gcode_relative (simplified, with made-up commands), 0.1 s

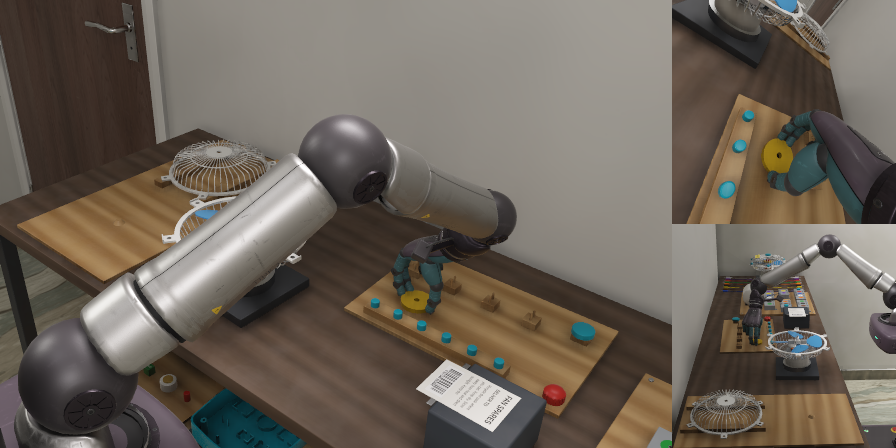R 647 -40 22, 0 0 -100, 25 97 0, 46, tips 15 15 124, 24 76 125, 6 75 125, -10 40 60, -21 40 54. Base. Camera -205 -542 751, 67 53 -52, 64 -77 3

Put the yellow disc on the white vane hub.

G91 G1 X0.0 Y-0.1 Z3.8 A0.0 B0.0 C0.0 S31.1
M100 (ring) 0.1 0.9 -1.7
M100 (little) -0.3 0.8 -1.2
